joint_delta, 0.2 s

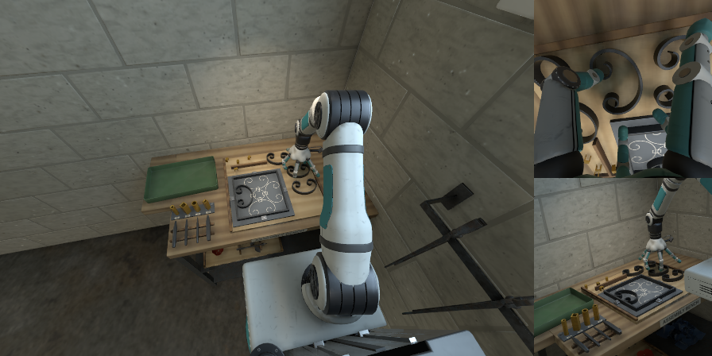R joints 10 47 91 0 42 -128, 638 -101 68, 0 0 -100, -47 88 0, 99, tips 0 -57 147, 111 -36 131, 34 47 146, -34 47 147, -112 -37 129. Torso joints 777. Base. Camera 16 173 855, 59 -11 -80, -18 -98 0

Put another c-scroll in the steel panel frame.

R497521492492488504499t500500500i503499497m499500500r500500500l500500500 B500500500
